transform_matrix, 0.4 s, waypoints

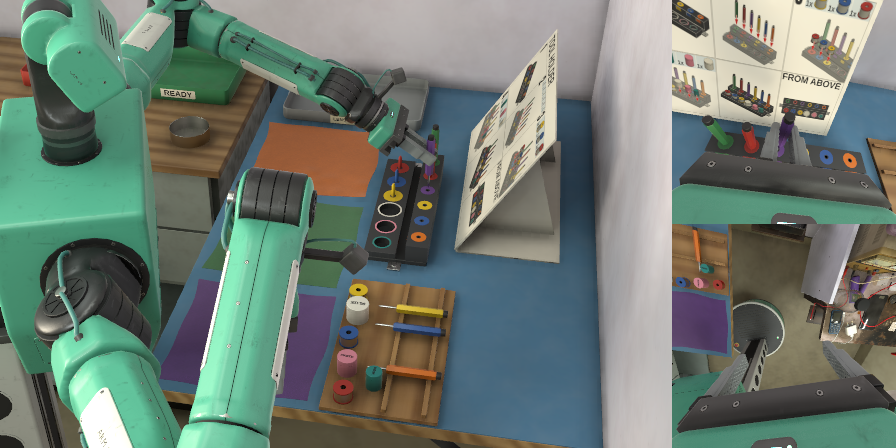R 277 -325 335, -8 0 -100, -1 -100 0, 110. L 655 350 127, 77 -29 -57, -35 -94 0, 14. Base. Camera 209 -1170 1158, 14 78 -60, 99 -17 0
right matrix: 0.997 -0.008 -0.077 0.277 -0.008 -1.000 0.000 -0.325 -0.077 0.001 -0.997 0.335; gripper: 0.110
left matrix: 0.534 -0.349 0.770 0.655 -0.201 -0.937 -0.286 0.350 0.821 -0.002 -0.571 0.127; gripper: 0.014
base: 0.000 0.000 0.000

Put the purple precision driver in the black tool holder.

right matrix: 0.997 -0.008 -0.077 0.276 -0.008 -1.000 0.001 -0.325 -0.077 -0.001 -0.997 0.335
left matrix: 0.535 -0.353 0.768 0.654 -0.202 -0.936 -0.289 0.351 0.821 -0.001 -0.571 0.111; gripper: 0.009
